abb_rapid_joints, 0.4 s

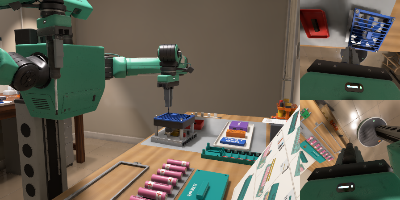R joints 156 71 -116 130 -51 106 -12, 333 -327 304, -1 0 -100, -95 32 1, 29. L joints 90 39 -80 118 95 -99 75, 484 127 130, 0 0 -100, -8 -100 0, 8. Torso joints 556. Base. Camera 877 -852 309, -43 89 -15, 90 44 -1
T_ROB_R: MoveAbsJ [155.5,71.1,-116.2,130.2,-50.9,105.5,-11.9], vmax, fine, tool0;
T_ROB_R: g_MoveTo 28.7;
T_ROB_L: MoveAbsJ [90.1,38.6,-79.7,117.8,94.8,-99.0,75.1], vmax, fine, tool0;
T_ROB_L: g_MoveTo 7.7;
Set_torso [555.7];
Set_base [0.0,0.0,0.0];

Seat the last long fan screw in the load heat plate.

T_ROB_R: g_MoveTo 0.0;
T_ROB_L: MoveAbsJ [89.4,38.7,-80.1,118.0,93.9,-98.5,75.0], vmax, fine, tool0;
T_ROB_L: g_MoveTo 0.0;
